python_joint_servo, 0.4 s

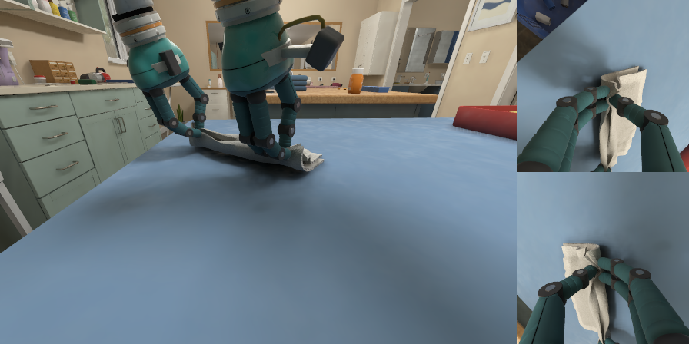R joints 143 35 -109 112 -87 72 140, 455 -26 45, 28 -23 -93, -73 58 -36, 1, tips 0 -17 145, 12 1 146, -12 1 145. L joints 111 67 -82 106 -96 62 28, 572 125 43, 28 -22 -93, 73 -58 36, 0, tips 0 17 144, 12 2 145, -12 2 144. Torso joints 373. Base. Head 0 24. Camera 186 0 129, 91 0 -41, 0 -100 0
right.servo_j([2.493, 0.611, -1.905, 1.946, -1.514, 1.263, 2.448])
right.gripper.move(0.001)
right.move_thumb(0.000, -0.017, 0.145)
right.move_index(0.012, 0.001, 0.146)
right.move_middle(-0.012, 0.001, 0.145)
left.servo_j([1.933, 1.174, -1.429, 1.855, -1.669, 1.080, 0.491])
left.gripper.move(0.000)
left.move_thumb(0.000, 0.017, 0.144)
left.move_index(0.012, 0.002, 0.145)
left.move_middle(-0.012, 0.002, 0.144)
torso.move(0.373)
base.move(0.000, 0.000, 0.000)
head.move(0.000, 0.419)

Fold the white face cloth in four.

right.servo_j([2.492, 0.544, -1.904, 1.960, -1.537, 1.273, 2.540])
right.gripper.move(0.000)
right.move_thumb(0.000, 0.003, 0.136)
right.move_index(0.012, -0.014, 0.138)
right.move_middle(-0.012, -0.013, 0.138)
left.servo_j([1.895, 1.237, -1.431, 1.945, -1.722, 1.036, 0.525])
left.move_thumb(0.000, -0.001, 0.136)
left.move_index(0.012, 0.014, 0.138)
left.move_middle(-0.012, 0.012, 0.138)
head.move(-0.001, 0.418)
